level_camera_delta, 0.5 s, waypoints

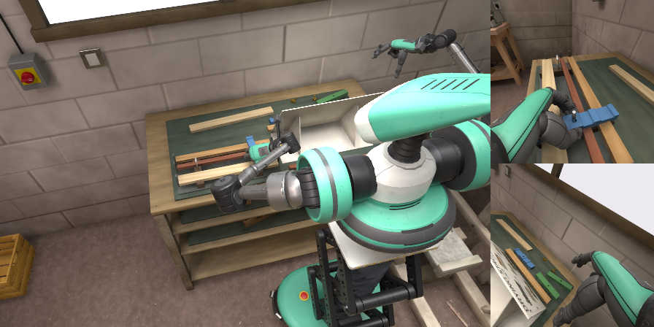R 512 790 1158, -30 95 9, -57 -25 78, 96, tips 15 -12 123, 24 105 124, 6 106 125, -10 40 66, -21 39 60. L -2 1063 969, -14 81 57, 96 -2 27, 23, tips 15 -27 124, 24 -65 126, 6 -65 125, -10 -43 56, -22 -41 51. Base. Camera 1141, -3 76 65, 100 4 0

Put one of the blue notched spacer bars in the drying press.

R501499499501501500500t500500500i499500500r500500500l500500500 L500504500500502500485t504472490i498516495m499513495r500501500l500500500 B501500500
